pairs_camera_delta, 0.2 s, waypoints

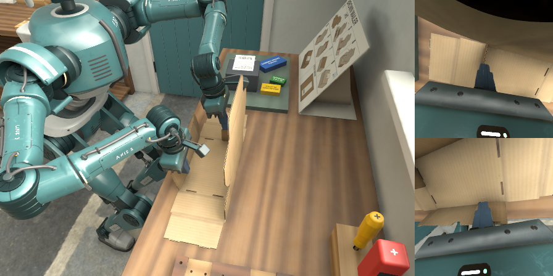R -61 85 833, 18 58 80, -21 81 -54, 0. L 56 -39 923, 29 74 61, -22 67 -71, 0. Base. Camera 1430, -4 -73 -69

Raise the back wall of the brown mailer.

R: position x=-1 y=+2 z=+1 rotation rx=+0.3 ry=-0.4 rz=+0.2 grip=+1 | L: position x=+1 y=+7 z=+10 rotation rx=+0.7 ry=-0.8 rz=+0.6 | base forward=+0 left=+0 turn_left=+0.0
